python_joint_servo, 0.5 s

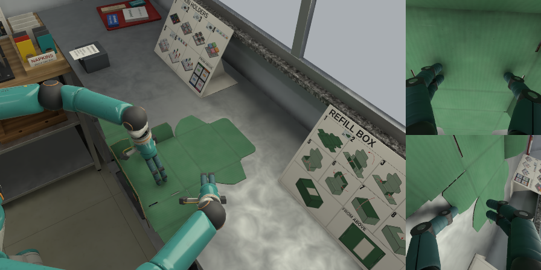R joints 84 64 -63 70 126 -42 -59, 690 -199 42, 40 67 -62, 30 55 78, 51, tips 0 -37 145, 12 31 146, -12 31 146. L joints 101 27 -62 69 69 -90 -30, 593 -11 19, 12 -2 -99, 3 100 -2, 112, tips 0 66 145, 12 -64 147, -12 -64 147. Torso joints 387. Base. Camera 334 -738 948, 37 59 -72, 84 -54 0
right.servo_j([1.468, 1.119, -1.097, 1.214, 2.202, -0.739, -1.029])
right.gripper.move(0.051)
right.move_thumb(0.000, -0.037, 0.145)
right.move_index(0.012, 0.031, 0.146)
right.move_middle(-0.012, 0.031, 0.146)
left.servo_j([1.756, 0.471, -1.089, 1.213, 1.212, -1.563, -0.524])
left.gripper.move(0.112)
left.move_thumb(0.000, 0.066, 0.145)
left.move_index(0.012, -0.064, 0.147)
left.move_middle(-0.012, -0.064, 0.147)
torso.move(0.387)
base.move(0.000, 0.000, 0.000)

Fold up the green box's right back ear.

right.servo_j([1.525, 1.137, -1.126, 1.243, 2.208, -0.748, -0.978])
right.gripper.move(0.054)
right.move_thumb(0.000, -0.039, 0.147)
right.move_index(0.012, 0.032, 0.147)
right.move_middle(-0.012, 0.031, 0.147)
left.servo_j([1.737, 0.454, -1.110, 1.192, 1.194, -1.540, -0.525])
left.gripper.move(0.109)
left.move_thumb(0.000, 0.060, 0.147)
left.move_index(0.012, -0.067, 0.147)
